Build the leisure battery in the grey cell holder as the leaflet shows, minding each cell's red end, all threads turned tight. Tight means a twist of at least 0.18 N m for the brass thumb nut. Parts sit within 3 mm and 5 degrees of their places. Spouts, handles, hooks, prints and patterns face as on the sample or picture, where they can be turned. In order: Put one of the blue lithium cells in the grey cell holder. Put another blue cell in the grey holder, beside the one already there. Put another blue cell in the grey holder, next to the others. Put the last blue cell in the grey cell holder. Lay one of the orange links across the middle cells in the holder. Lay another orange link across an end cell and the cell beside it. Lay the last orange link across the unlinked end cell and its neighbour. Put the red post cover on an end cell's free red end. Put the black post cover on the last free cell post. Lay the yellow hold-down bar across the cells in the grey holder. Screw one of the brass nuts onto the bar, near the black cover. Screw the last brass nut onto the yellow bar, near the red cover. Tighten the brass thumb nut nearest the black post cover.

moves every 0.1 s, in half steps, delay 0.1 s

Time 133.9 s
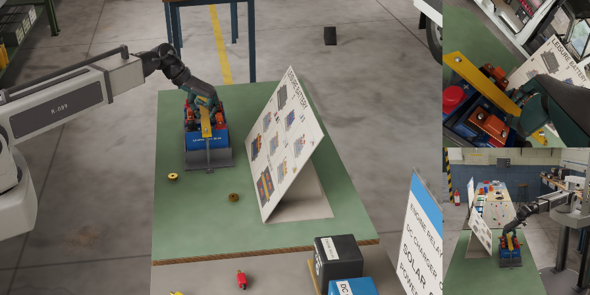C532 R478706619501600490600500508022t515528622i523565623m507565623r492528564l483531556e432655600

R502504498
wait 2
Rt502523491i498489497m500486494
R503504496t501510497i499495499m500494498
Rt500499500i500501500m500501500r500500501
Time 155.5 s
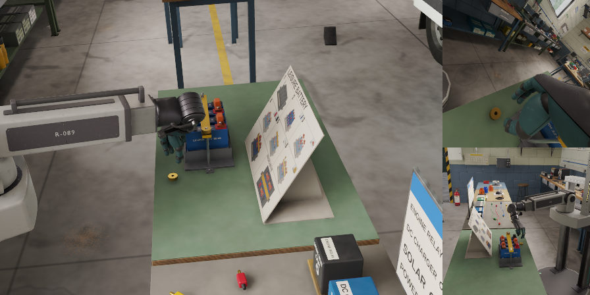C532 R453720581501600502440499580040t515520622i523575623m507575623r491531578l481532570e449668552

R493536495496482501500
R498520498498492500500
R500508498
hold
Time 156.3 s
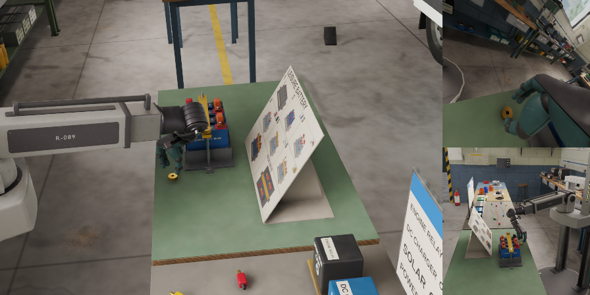C532 R451729580500600500432500573040t515520622i523575623m507575623r491531578l481532570e450675554

R502534500
R502518500t500504500i500495500m500496500
Rt500504500i500495500m500496500
Ri500495500m500496500
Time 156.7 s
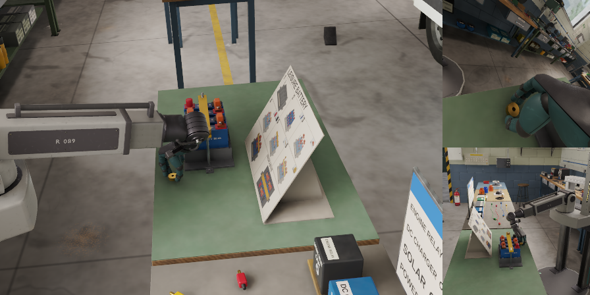C532 R452734580500600500432500573030t515525622i523569623m507570623r491531578l481532570e451679554

Rt499504500i500495500m500496500
Rt499504500i500495500m500496500
Rt500499500i500500499m500496500
Rm500496500
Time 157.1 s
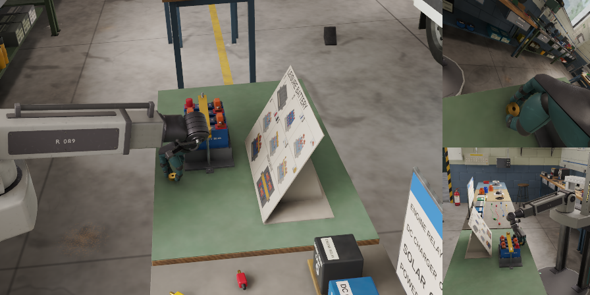C532 R452734580500600500432500573023t514527622i524565623m507566623r491531578l481532570e451679554

Rt501506498i500496499m500499499l501500500
Rt501511497i500494499m500499499r501499496l501499497
Rt500509498i500496499m500500499l502499496
Ri499496499m500498499r500499496
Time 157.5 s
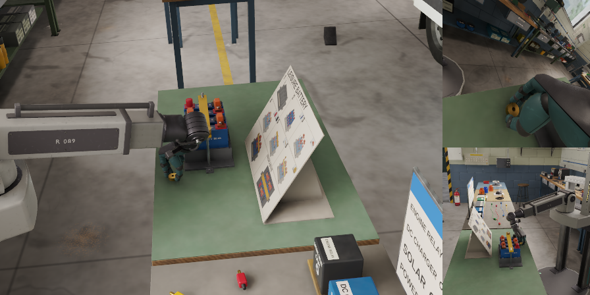C532 R452734580500600500432500573022t515528622i524565623m507565623r491531577l482532569e451679554

Rt501508498i499494499m499497499r500499496l502500496
Rt502509498m499496499r500499496l501499496
R500498500r500499496l501499496
R500492500r500499496l501500496
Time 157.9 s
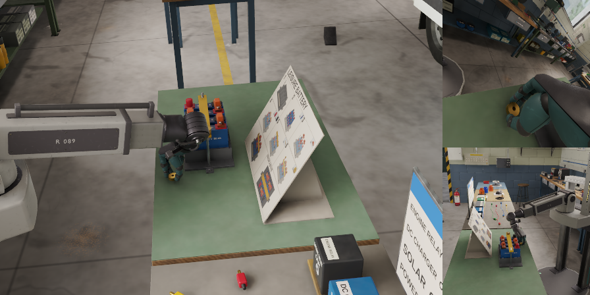C532 R452734580500600500432500573021t514528622i524564623m506565622r492530572l483531563e451678554

R499478506t502510497r500499496l501500497
R495464515502504500500i499494499r500499496l501500497
R490450535502510500500t501511497r500499496l500500497
R483442554502514500500r500500496
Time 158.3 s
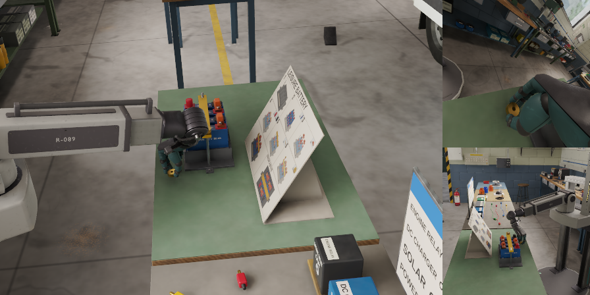C532 R451729582500600500433500574021t515528622i524564623m506565622r492528568l484530559e449673556

R480436576502520498500t502512497i498493499m500496499
R481432590502524498500t502513496i498492498r500500497
R488430599502528500500r500500497
R500430601502530500500
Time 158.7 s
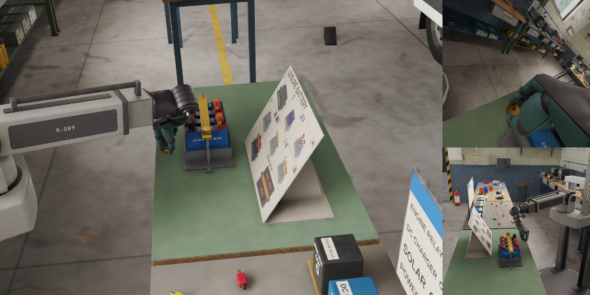C532 R447715599501600501445500583021t514528622i524564623m506565623r492528565l483530557e442661568

R514430602504532501500
R528432602504532501500
R545440600502530500500
R555448600500530502500
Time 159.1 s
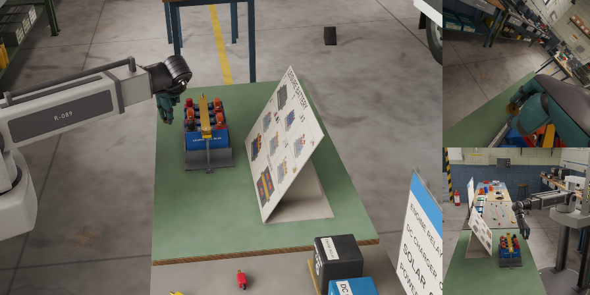C532 R450701620501600501465499594021t514529622i524565623m506565623r492528564l483530557e443650583

R564460595502526502500
R566472592502524500500
R564484581500520500500
R557494572498516500500
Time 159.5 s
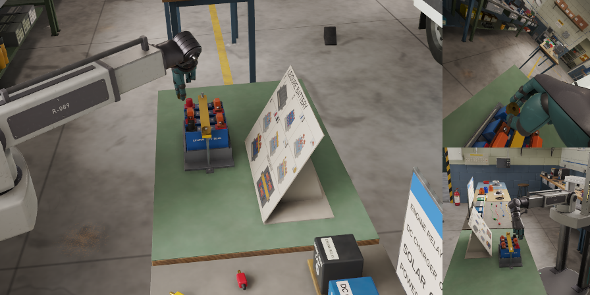C532 R462693640500600501482499598021t514529622i524565623m506565623r492528564l483530557e452645599

R551504559500512500500
R543512545500510500500
R530520529500506500500
R518522517500504500500
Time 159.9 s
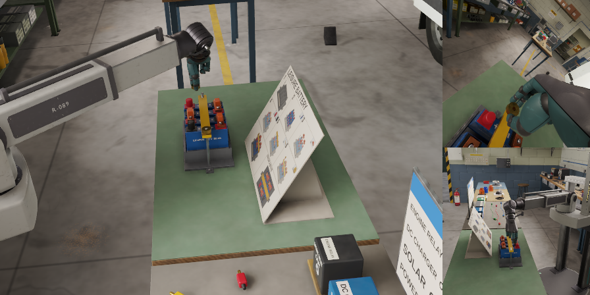C532 R471694650499600499490500599021t514529622i524565623m506565623r492528564l483530557e458645608

R509514506
hold
R502500498
hold
